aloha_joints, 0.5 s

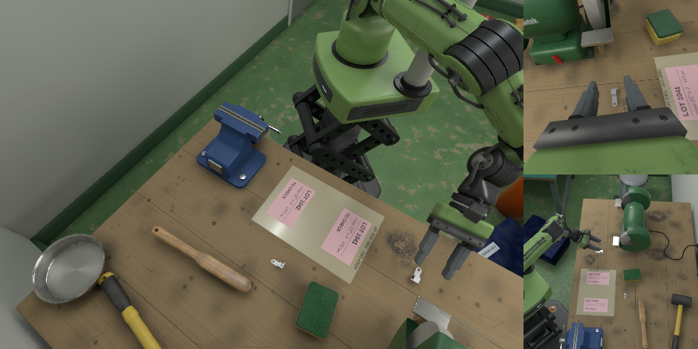R joints -90 77 42 84 74 -24 -142, 29 554 82, 52 59 -62, 75 -66 0, 46. Torso joints 225. Camera 402 641 688, -9 -51 -85, -98 18 0
[-1.573, 1.340, 0.726, 1.457, 1.286, -0.419, -2.471, 0.49, 0.225]

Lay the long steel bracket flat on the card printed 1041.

[-1.570, 1.347, 0.739, 1.449, 1.292, -0.429, -2.481, 0.49, 0.224]
